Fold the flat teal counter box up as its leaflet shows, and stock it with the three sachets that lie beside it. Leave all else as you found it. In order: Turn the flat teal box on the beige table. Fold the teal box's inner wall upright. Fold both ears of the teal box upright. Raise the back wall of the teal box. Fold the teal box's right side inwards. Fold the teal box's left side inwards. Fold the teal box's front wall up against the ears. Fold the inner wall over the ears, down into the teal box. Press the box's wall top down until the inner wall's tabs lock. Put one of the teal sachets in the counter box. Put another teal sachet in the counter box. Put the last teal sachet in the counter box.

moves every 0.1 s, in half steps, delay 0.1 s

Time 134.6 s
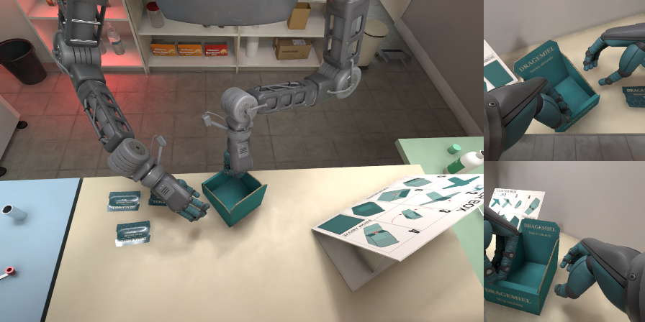C558 R483662319548587511555480419037t515521624i521572625m504573625r488573622e395617407 L502665341472595514457474587000t514461624i522452625m504451624r488454621e583625403

R557474583490498532500
R565494580490498532500
R552524560496498529500
R532550532503496524500
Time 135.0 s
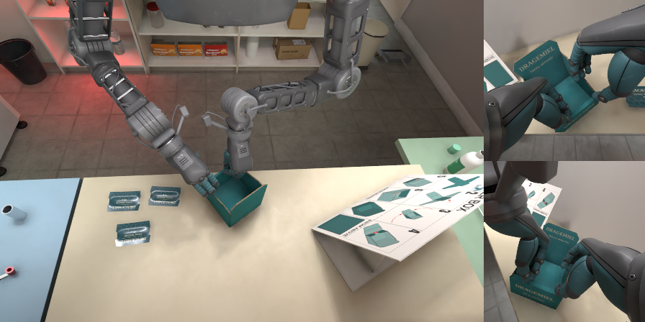C558 R494659335526596505560488421037t515521624i521572625m504573625r488573621e405621417 L502665341472595514457474587000t515461624i522452625m504451624r488454621e583625403

R513564510509496521500
R504566501510496517500
R500556500505498511500
R500546500
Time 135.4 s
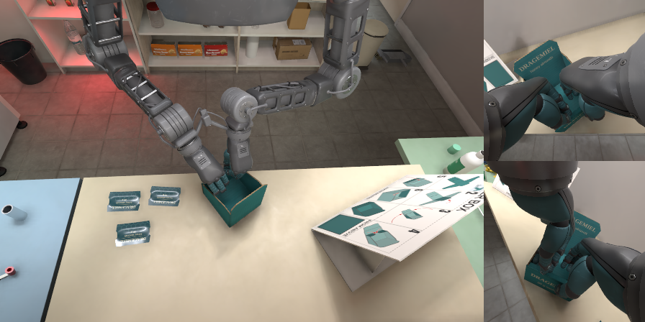C558 R496672336514598511562499422037t515521624i521572625m504573625r488573621e411623415 L502665341472595514457474587000t515461624i522452625m504451624r488454621e583625403

R498540502
R498536500502500500500
R496522501
R496510501
